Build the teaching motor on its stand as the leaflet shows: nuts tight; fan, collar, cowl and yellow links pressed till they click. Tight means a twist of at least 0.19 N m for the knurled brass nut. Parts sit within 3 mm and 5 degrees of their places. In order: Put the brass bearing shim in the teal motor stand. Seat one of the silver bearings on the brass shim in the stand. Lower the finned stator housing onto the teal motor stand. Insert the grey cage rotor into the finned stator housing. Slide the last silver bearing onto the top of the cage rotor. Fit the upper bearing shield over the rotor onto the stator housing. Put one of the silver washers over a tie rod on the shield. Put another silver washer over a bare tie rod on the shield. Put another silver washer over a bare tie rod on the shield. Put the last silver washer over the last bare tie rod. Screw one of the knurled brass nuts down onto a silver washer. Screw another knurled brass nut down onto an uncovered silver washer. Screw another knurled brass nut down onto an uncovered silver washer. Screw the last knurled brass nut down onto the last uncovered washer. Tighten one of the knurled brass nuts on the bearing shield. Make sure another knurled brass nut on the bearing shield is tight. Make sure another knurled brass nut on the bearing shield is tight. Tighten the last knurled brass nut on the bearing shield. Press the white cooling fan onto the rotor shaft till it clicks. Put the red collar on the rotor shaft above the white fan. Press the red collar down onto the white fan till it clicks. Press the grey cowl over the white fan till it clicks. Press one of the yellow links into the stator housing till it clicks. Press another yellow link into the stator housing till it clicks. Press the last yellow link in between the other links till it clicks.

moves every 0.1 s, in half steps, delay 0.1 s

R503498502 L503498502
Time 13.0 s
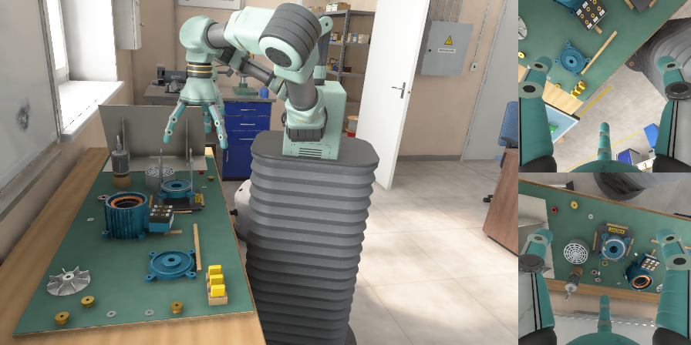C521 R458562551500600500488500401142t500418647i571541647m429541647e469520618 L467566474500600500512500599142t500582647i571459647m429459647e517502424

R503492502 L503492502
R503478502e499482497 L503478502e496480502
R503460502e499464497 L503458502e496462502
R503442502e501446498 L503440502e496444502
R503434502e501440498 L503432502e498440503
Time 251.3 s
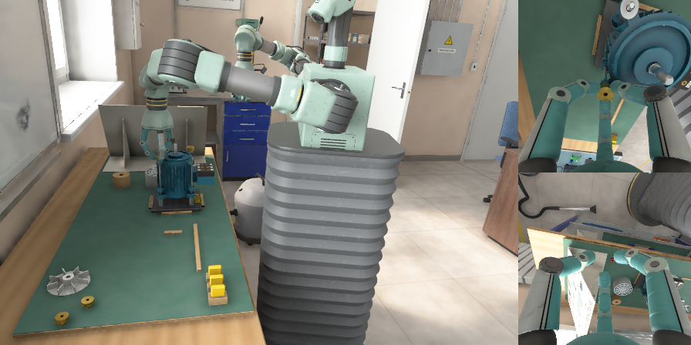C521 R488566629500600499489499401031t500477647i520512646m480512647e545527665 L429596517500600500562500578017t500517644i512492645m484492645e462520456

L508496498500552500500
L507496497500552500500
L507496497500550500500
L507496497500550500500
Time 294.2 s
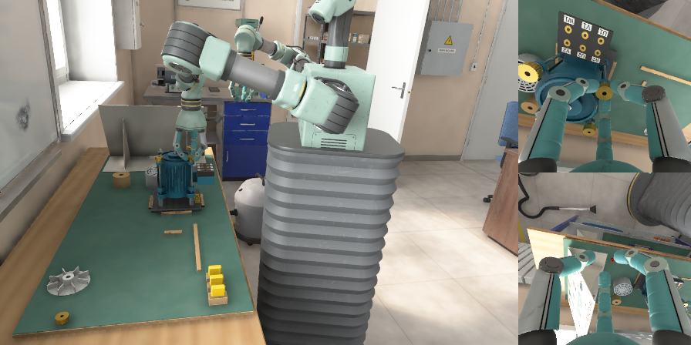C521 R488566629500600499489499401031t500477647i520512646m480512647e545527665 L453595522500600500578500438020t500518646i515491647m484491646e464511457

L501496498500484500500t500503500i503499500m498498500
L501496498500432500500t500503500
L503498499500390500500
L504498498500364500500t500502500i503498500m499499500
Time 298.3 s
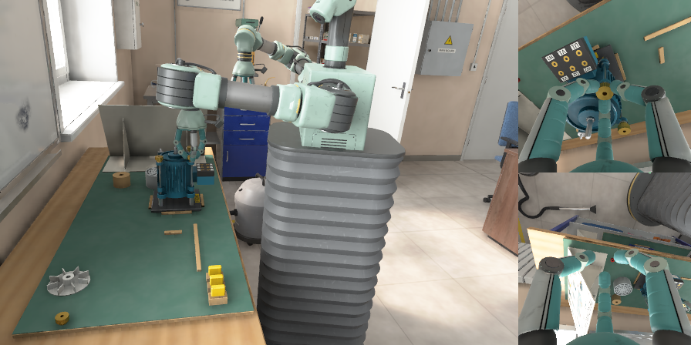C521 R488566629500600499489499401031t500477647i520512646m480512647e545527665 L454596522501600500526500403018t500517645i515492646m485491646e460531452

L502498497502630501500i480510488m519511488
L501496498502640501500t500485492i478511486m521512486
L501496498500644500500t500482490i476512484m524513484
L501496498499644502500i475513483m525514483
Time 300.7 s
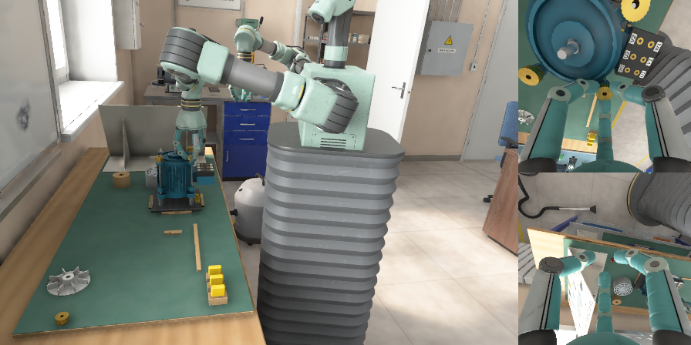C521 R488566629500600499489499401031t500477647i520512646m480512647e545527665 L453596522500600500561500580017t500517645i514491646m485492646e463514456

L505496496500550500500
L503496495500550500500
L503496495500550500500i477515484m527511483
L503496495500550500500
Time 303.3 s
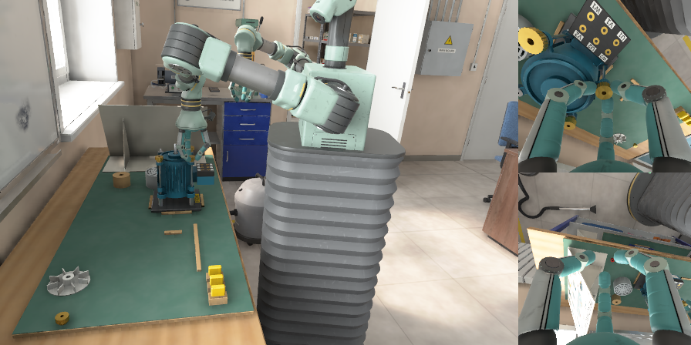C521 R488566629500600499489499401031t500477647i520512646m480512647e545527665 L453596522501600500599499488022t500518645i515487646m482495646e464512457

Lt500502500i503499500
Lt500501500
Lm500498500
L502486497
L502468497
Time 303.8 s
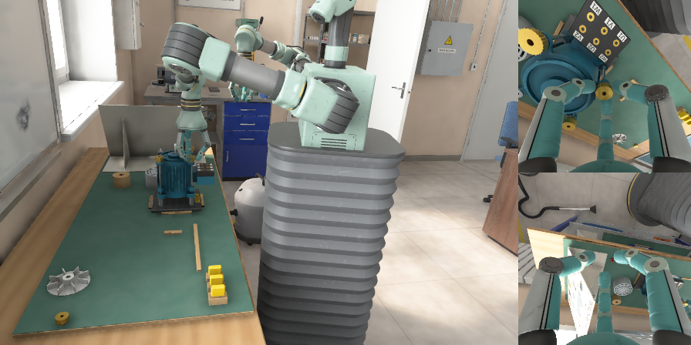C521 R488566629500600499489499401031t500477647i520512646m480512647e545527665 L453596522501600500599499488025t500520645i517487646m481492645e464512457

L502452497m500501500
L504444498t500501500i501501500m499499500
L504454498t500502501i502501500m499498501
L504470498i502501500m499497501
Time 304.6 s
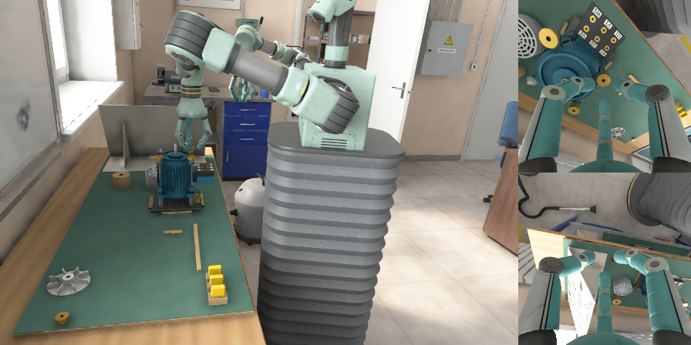C521 R488566629500600499489499401031t500477647i520512646m480512647e545527665 L454586522501600500599499488030t500523647i520488646m480489646e466506455

B498504494
B495514480
B491528461
B487540446
B485546438
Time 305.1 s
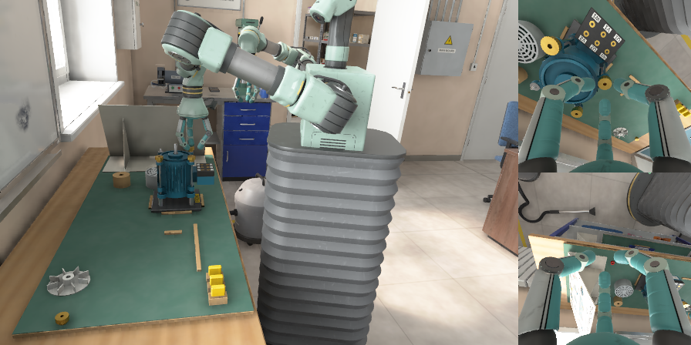C521 R494567629500600499483499401031t500477647i520512646m480512647e554527660 L455587524501600499598499482030t500523647i520488646m480489646e464506455

L503496488502500501500 B485546438
B488540446
B491528461
B496514481
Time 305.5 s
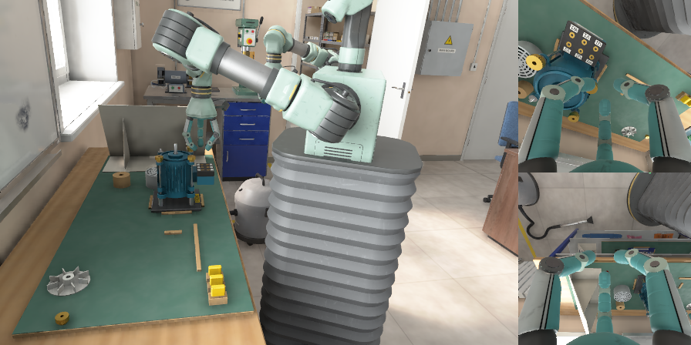C521 R520565616499600500466500406031t500477647i520512646m480512647e585527639 L462586520500600501594500465030t500523647i520488646m480489646e458506455

L498502513
hold
hold
hold
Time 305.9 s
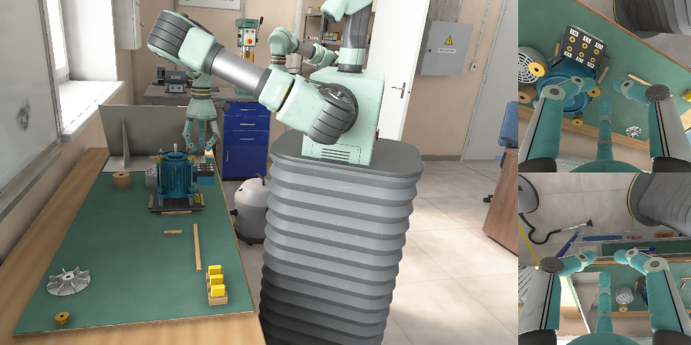C521 R521566617500600499464499407031t500477647i520512646m480512647e586527637 L461587522501600500593499463030t500523647i520488646m480489646e457506455

hold
hold
hold
hold
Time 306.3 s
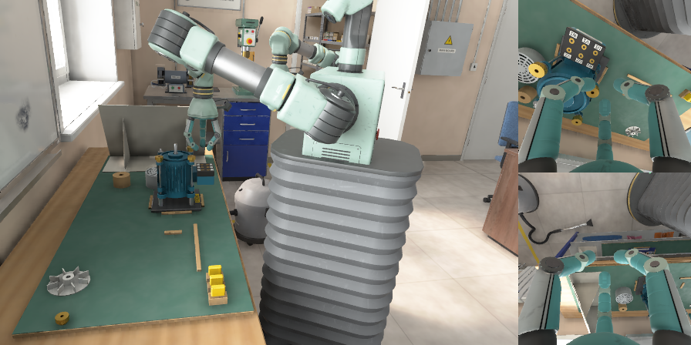C521 R522565616500600500464500407031t500477647i520512646m480512647e586527638 L462586521500600500593500463030t500523647i520488646m480489646e457506454

hold
hold
hold
hold
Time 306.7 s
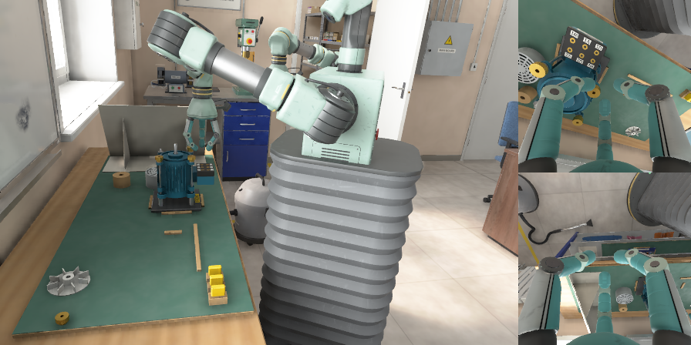C521 R522566617500600499464499407031t500477647i520512646m480512647e586527638 L462587522500600500593499463030t500523647i520488646m480489646e457506455

L493504474500470500500t500504500i503499500m497498500
L485512451500438500500
R501498498 L472522421500414500500
L465528402500408500500
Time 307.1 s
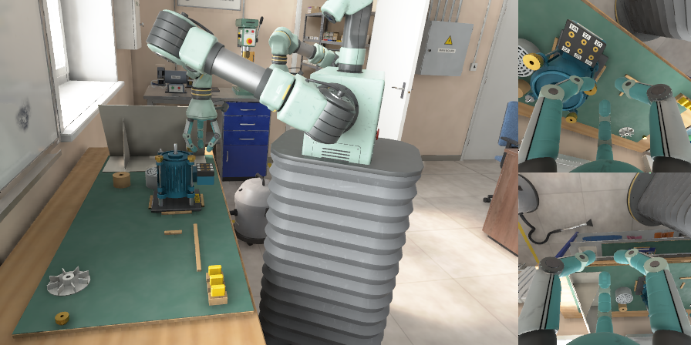C521 R522566617500600499464499407031t500477647i520512646m480512647e586527638 L460588517500600500599500483036t500526647i522487646m477487646e456507448

L459532386500408500500
L457534377500406500500
L457536374500406500500
L458536376500406500500
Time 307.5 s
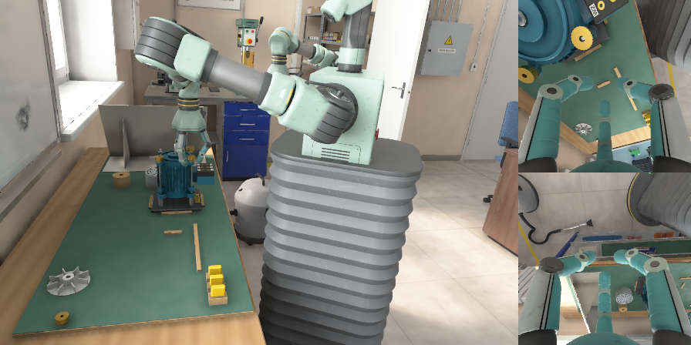C521 R522566617500600499464499407031t500477647i520512646m480512647e586527638 L453593499501600500593499537037t500527647i523487646m477487646e456512429

L457536377499408502500
L457534377499408502500
L456534376499408502500
L456536376500406500500
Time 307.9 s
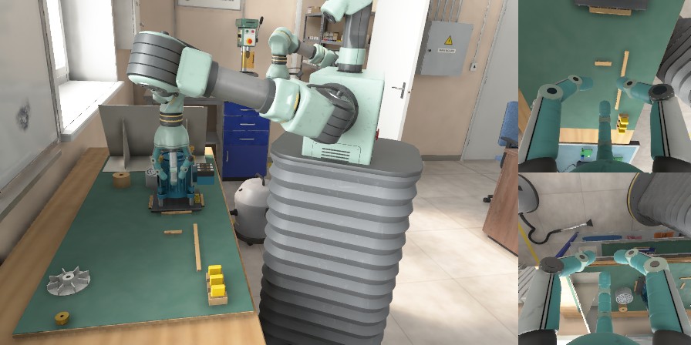C521 R522566617500600499464499407031t500477647i520512646m480512647e586527638 L445600478500600500560500580037t500527647i523487646m477487646e460518410

L456536376500408500500
L456536376500408500500e538534419
L456534376499408502500
L456534376499408502500
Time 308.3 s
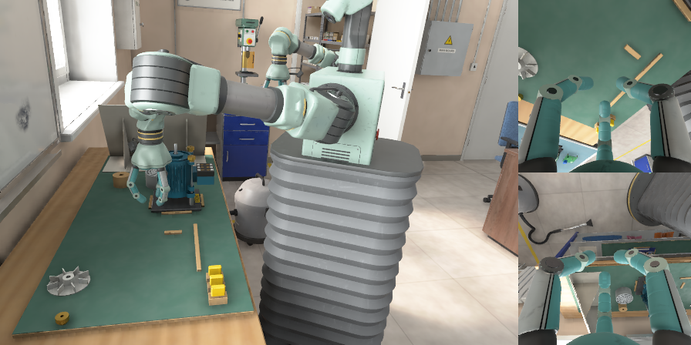C521 R522566617500600499464499407031t500477647i520512646m480512647e586527638 L438606460501600500516499599037t500527647i523487646m477487646e465524398

L457534377499408502500
L457536377500408500500
L457536377500406500500
L455536378500408500500
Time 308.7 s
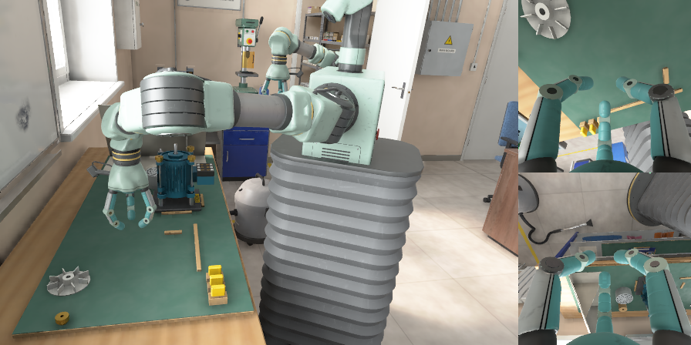C521 R522566617500600499464499407031t500477647i520512646m480512647e586527638 L429613436500600500456500590037t500527647i523487646m477487646e473531384

L456534379499408502500
L456534379499408502500
L456534379499408502500
L458534380500408500500e503522495
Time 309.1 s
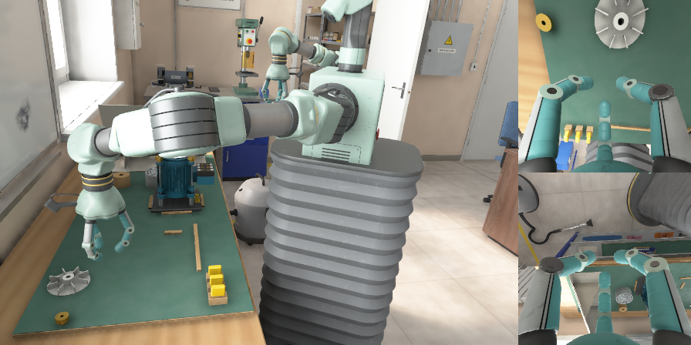C521 R522566617500600500464499407031t500477647i520512646m480512647e586527638 L421619416500600500415500553037t500527647i523487646m477487646e478536379

L460532384500408500500
L463528393499408502500
L470524412497408501500
L479518435497412501500
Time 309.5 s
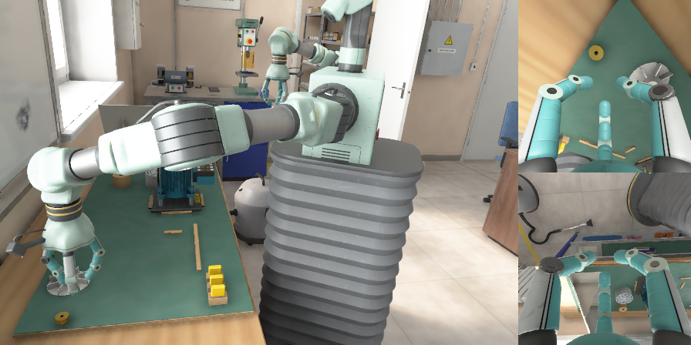C521 R522566617500600500464500407031t500477647i520512646m480512647e586527638 L414625396500600501400500501037t500527647i523487646m477487646e477540379

L487510462499438502500
hold
hold
L503496499500498500500
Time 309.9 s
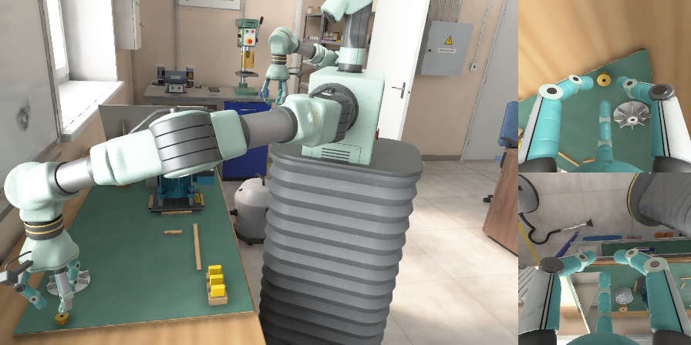C521 R522566617500600500464500407031t500477647i520512646m480512647e586527638 L412627390500600500405500468037t500527647i523487646m477487646e477542380

hold
L502496501
hold
hold
hold
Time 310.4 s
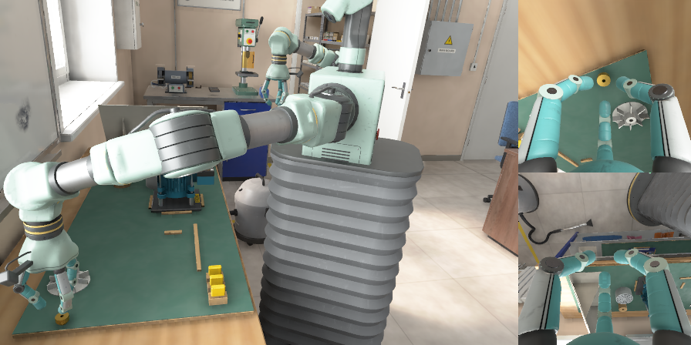C521 R522566617500600500464500407031t500477647i520512646m480512647e586527638 L411627390500600500406500467037t500527647i523487646m477487646e477542380

L503496502
hold
L503496502
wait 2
L503518502
L505540503
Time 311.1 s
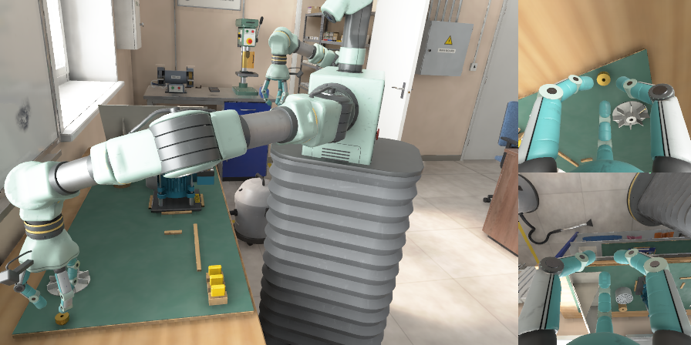C521 R522566617500600500464500407031t500477647i520512646m480512647e586527638 L412627390500600500406500467037t500527647i523487646m477487646e477542380

L508556503
L504552501
L503534499
L503516499
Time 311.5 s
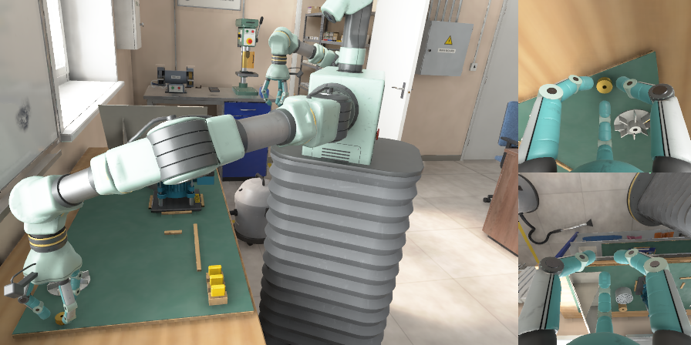C521 R522566617500600500464500407031t500477647i520512646m480512647e586527638 L412635390500600500406500467037t500527647i523487646m477487646e475545382

hold
Lt500496500i496502500m503501500
Lt500489500i490505500m510505500
Lt500497499i496502499m503502499
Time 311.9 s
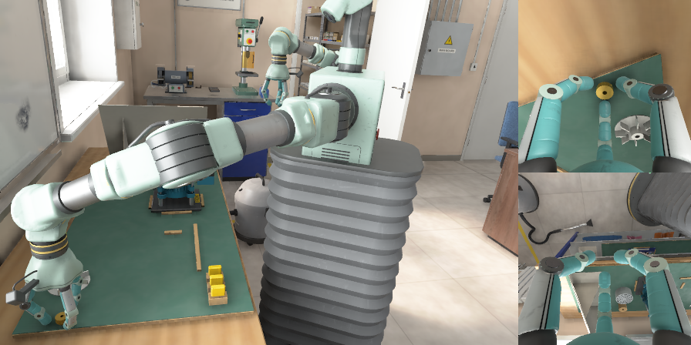C521 R522566617500600500464500407031t500477647i520512646m480512647e586527638 L412637390500600500406500467036t500526647i522487646m477487646e475547382

Lt500498500i498501500m501501500
Lt500499500i496502500m504502500
Lt500501501i497502501m503501501
Lt500501500i496502500m504502500
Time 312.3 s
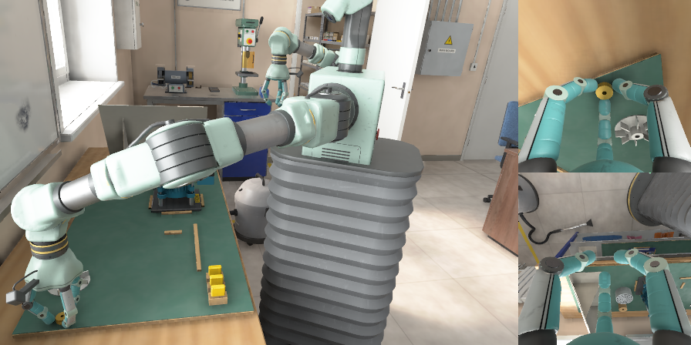C521 R522566617500600500464500407031t500477647i520512646m480512647e586527638 L412637390500600500406500467024t500520647i517490647m482490646e475547382

Lt500497499i497502498m502501499
Lt500492497i492505495m507504496
Lt500489495i487507492m512507493
Lt500490496i487507493m513507493
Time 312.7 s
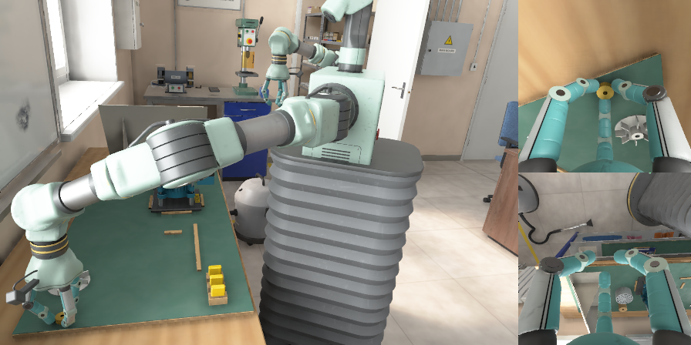C521 R522566617500600500464500407031t500477647i520512646m480512647e586527638 L412637390500600500406500467020t500519646i515492646m484491646e475547382

hold
hold
L501476506500496500500
L500456517500490500500t500491496i487506494
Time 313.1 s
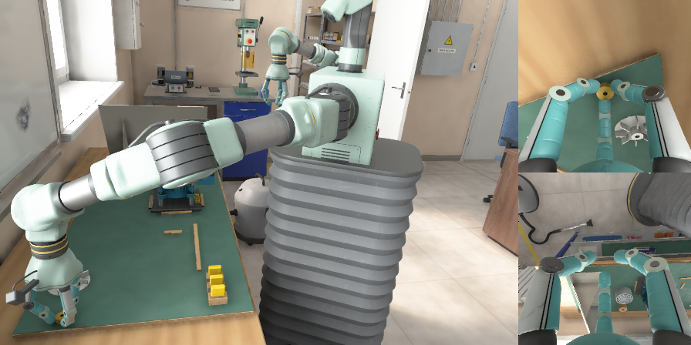C521 R522566617500600500464500407031t500477647i520512646m480512647e586527638 L412637390500600500406500467018t500518646i514492646m484491646e475547382

L494442549500478500500
L490442583500466500500
Re496496499 L486446614500458500500e465470537
L483452629500456500500e456470550
